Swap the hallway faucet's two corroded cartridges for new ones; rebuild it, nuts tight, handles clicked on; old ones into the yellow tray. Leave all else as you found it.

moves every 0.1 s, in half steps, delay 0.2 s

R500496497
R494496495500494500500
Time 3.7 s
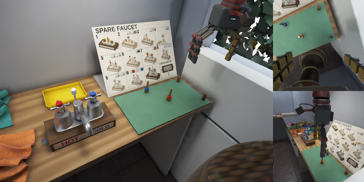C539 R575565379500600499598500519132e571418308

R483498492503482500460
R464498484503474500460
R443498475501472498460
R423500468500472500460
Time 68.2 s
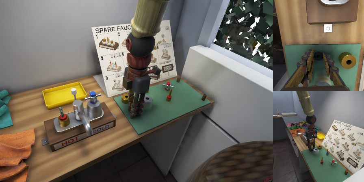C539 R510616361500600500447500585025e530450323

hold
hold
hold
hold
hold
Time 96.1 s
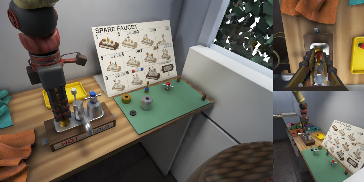C539 R454596334499600500447500585018e505442297

hold
hold
hold
hold
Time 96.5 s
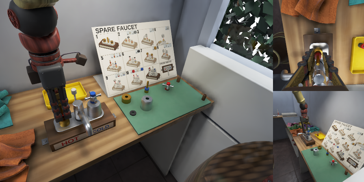C539 R454596334500600500447500585028e505441297

R503496497
hold
hold
R503484500
R504474498500500500484
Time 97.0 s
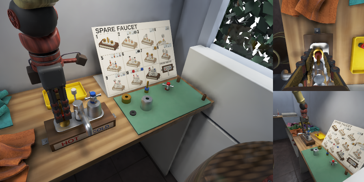C539 R454596334500600500447500585028e505441297

hold
R503490497
hold
hold
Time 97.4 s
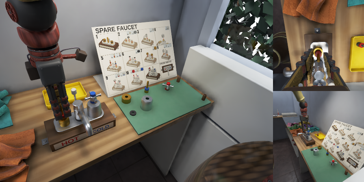C539 R454593334500600500447500585025e506439296

R503502500
R504506498
R504514498
R501518498
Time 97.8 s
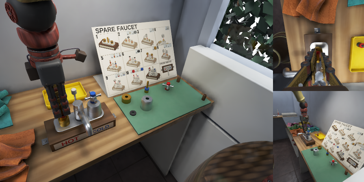C539 R454594334500600500447500585012e506440297

R501528498
R501534498
R501534498
R504530498
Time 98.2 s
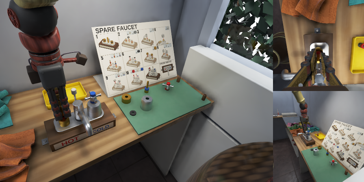C539 R454596334500600500447500585012e505442297

R504532498
R504536498
hold
hold
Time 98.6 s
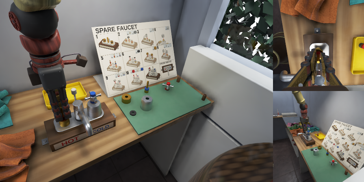C539 R454597334500600500447500585012e504443298

R504522498500500500517
R504508498
R504500498
R504494498
R505490497
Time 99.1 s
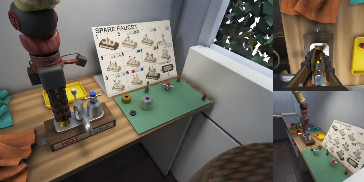C539 R454597334500600499447501585012e504443298

R508488493
R505488494
hold
hold
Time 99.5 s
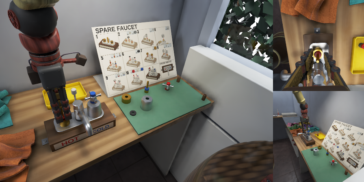C539 R454596334500600500447500585029e505441297

hold
R503478500
R503456500
R504436498
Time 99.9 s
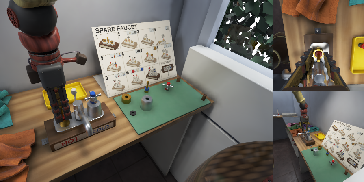C539 R454596334500600500447500585029e506440297

R509434495500500500511
R524436489
R544442484
R573456480
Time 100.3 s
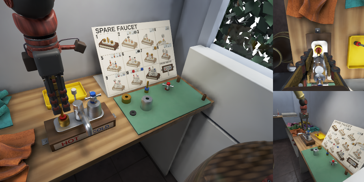C539 R455584334499600500447500585029e512432293

R596472480
R613490488
R612502501
R607516520
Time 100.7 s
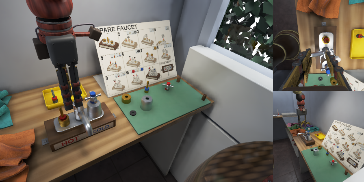C539 R470576330499600500447500585040e524424288

R600526535
R592534551
R585540561
R573546569
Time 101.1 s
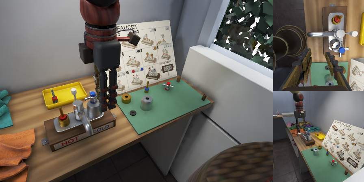C539 R491580335499600499447500585040e532423293

R562554573
R548562575
R536568570
R524568556504500498500
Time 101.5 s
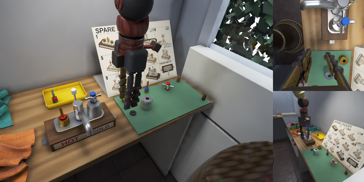C539 R505590349499600499447501585040e534431307

R517564539
R508554522
R504544511
R502524504
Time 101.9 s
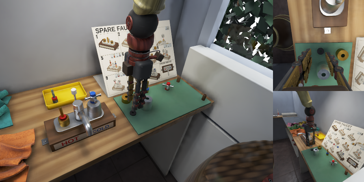C539 R510604360500600499447500585040e533442318

hold
hold
hold
R501514498
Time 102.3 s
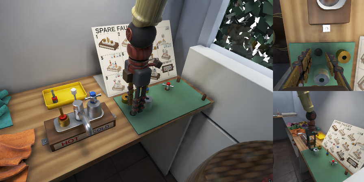C539 R510609361500600500447500585040e532445319

R501530498
R501536498
R502526501500500500482
R503512497
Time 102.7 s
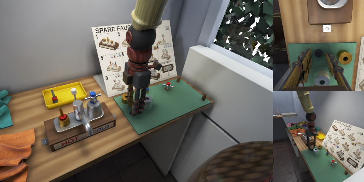C539 R510612360500600500447500585040e531447321

hold
hold
hold
hold
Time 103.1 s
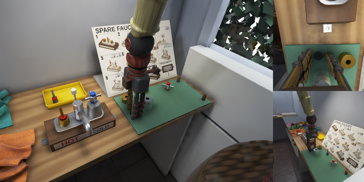C539 R510616361500600500447500585040e530450323

hold
hold
hold
R503498500502500501496
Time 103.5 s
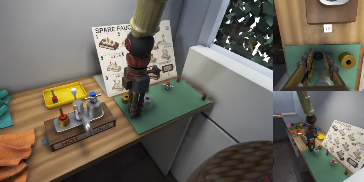C539 R510616361500600500447500585025e530450323

hold
hold
hold
hold
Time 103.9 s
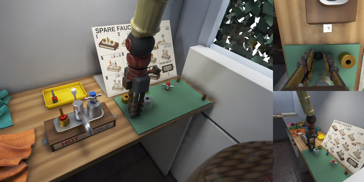C539 R510616361500600500447500585025e530450323

R503476497
R501452496
R495422496
R489404491
R473394486
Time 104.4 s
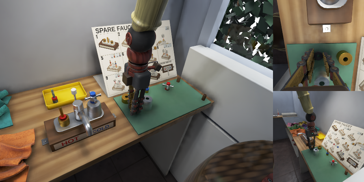C539 R510608360500600501447499585025e532444318

R459396477
R443404472
R432412466497500500500
R422422463
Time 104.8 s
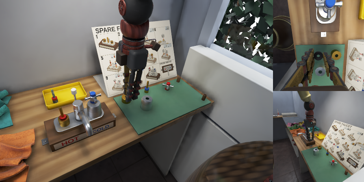C539 R502587357500600501447499585025e533430306

R416434458
R408446454
R405456452
R401468451
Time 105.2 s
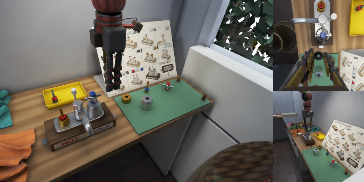C539 R484574349500600501447500585025e529424296

R399484449
R403506452
R414526456
R437546467
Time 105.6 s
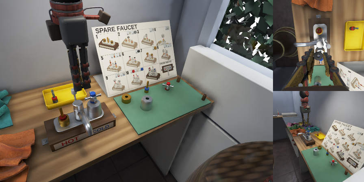C539 R466570340501600501447500585025e523424292

R460554480
R483552489
R495542493
R500522497
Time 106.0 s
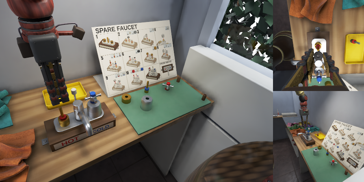C539 R454580335501600500447500585025e512431292

hold
hold
hold
R503498497
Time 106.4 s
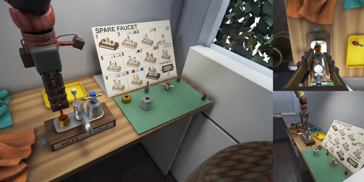C539 R453585334500600500447500585025e510435294

R503500497
R503504497
R503504497
R503504497
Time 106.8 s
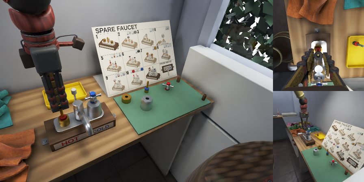C539 R453585334500600500447500585025e509435294

R503504497
R504504498
R504506498
R503508500
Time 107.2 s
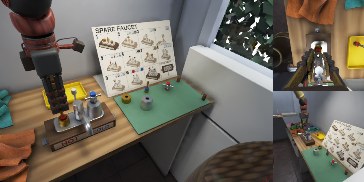C539 R453587334500600500447500585025e509436294

R501508498
R501508498
R503506497
R504508498
